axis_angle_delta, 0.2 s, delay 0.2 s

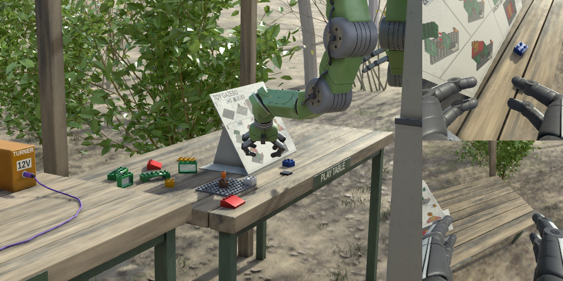R 354 -618 339, 77 -26 -58, -31 -95 1, 126, tips 18 -74 147, 18 74 147, -18 74 147, -18 -74 147. L 474 -49 81, 36 -52 -78, -83 -56 -1, 52, tips 18 37 139, 18 -31 132, -18 -31 131, -18 32 132. Base. Camera -768 1722 585, 62 -75 -21, -77 -64 0

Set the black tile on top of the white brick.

right position: 0.0 0.0 0.0; index: 0.0 0.0 0.0; middle: 0.0 0.0 0.0; ring: 0.0 0.0 0.0
left position: -2.8 -4.8 -0.6; rotation: -0.01 0.02 -1.00 18.3; gripper: 4.7; thumb: 0.0 -0.5 -0.8; index: 0.0 0.1 -0.1; middle: 0.0 0.2 0.0; ring: 0.0 -0.3 -0.2
